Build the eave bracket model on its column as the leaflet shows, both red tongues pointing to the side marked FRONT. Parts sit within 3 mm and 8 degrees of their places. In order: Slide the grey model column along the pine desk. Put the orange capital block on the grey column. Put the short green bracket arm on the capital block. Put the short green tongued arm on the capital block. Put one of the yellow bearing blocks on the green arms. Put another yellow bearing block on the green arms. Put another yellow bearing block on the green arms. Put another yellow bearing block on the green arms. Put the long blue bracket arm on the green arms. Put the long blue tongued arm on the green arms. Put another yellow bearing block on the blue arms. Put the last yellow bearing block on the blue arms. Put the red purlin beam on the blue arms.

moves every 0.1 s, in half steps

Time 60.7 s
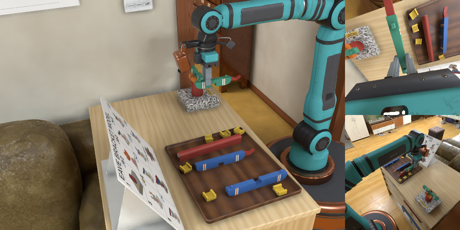C531 R520639534500600499525499403017

R467494659
R468498659
R468504657502498501500
R468508655
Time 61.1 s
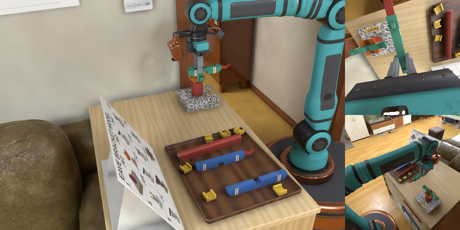C531 R514639560500600499527499404017

R471516643502498501500
R475520628
R479526604
R483528582
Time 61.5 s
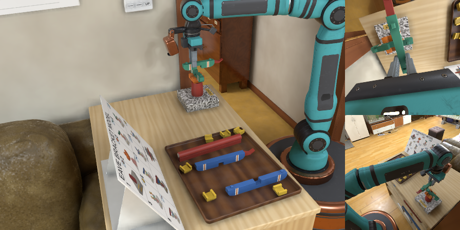C531 R510643580500600499527499404017

R489528555
R495526532
R498518514
hold
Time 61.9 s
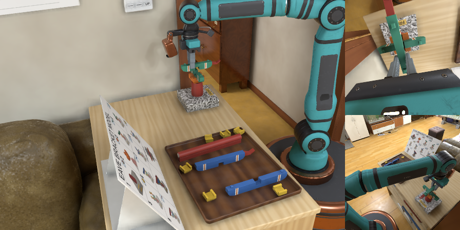C531 R509647586500600500527500404017

hold
R502498501
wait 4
R503496497
hold
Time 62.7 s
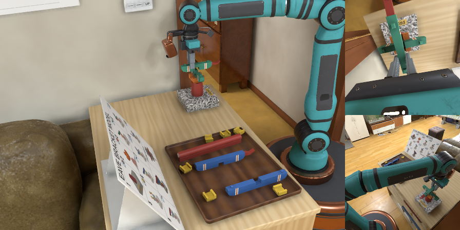C531 R508647586500600500527500404017

R503498497
hold
R502498499
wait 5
R502506499500498500500
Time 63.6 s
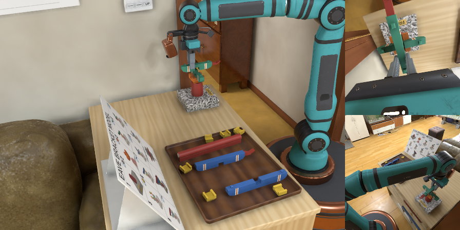C531 R509647586500600500527500404017

R504516499
R504524499
R504524499
R502522501
